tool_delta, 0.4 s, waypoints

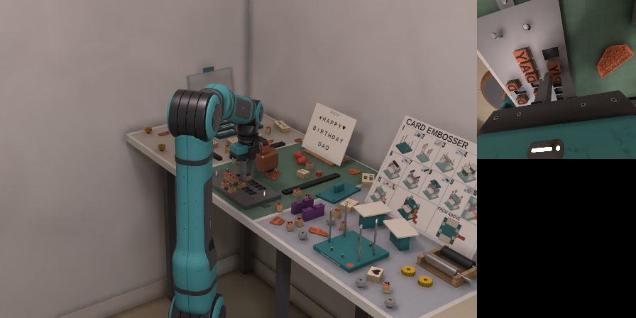R 34 1075 2237, 0 100 0, 82 0 57, 19. Camera 1904, 0 41 91, 100 0 0

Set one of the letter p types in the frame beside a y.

R501500499500500500515
